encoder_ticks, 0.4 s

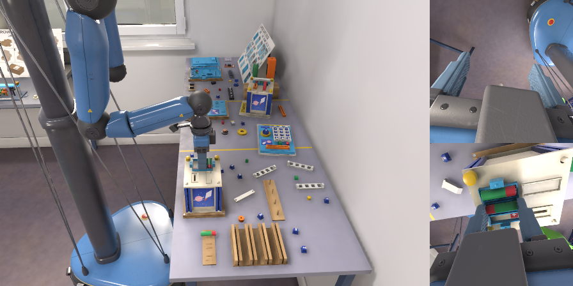R joints 10 -17 123 0 -105 4, 319 -259 162, 1 0 -100, -25 -97 0, 48. L joints 90 -8 121 0 -113 -90, 79 510 193, 0 0 -100, 0 -100 0, 94. Torso joints 815. Base. Camera 120 -1046 846, 24 76 -60, 95 -30 0
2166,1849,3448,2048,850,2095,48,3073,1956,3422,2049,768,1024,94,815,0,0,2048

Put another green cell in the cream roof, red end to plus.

2169,1848,3422,2049,874,2092,36,3069,1954,3426,2048,766,1028,94,814,0,0,2048
